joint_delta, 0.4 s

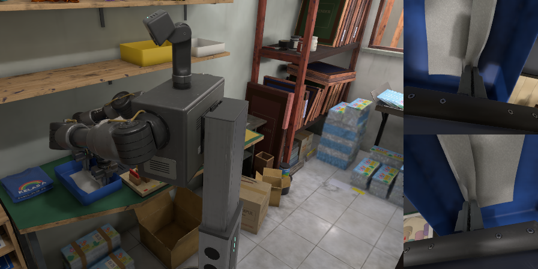R joints 76 -8 -124 25 -58 14 -24, 676 -129 29, 14 -6 -99, 38 92 0, 2. L joints 77 -9 -115 73 -61 -14 -30, 490 -52 27, 14 -5 -99, -39 -92 0, 2. Torso joints 822. Base. Camera -358 845 895, 33 -83 -46, -93 -38 2

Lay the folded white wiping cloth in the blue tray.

R496510504506505499496498 L494491499481501509495498 B500500500
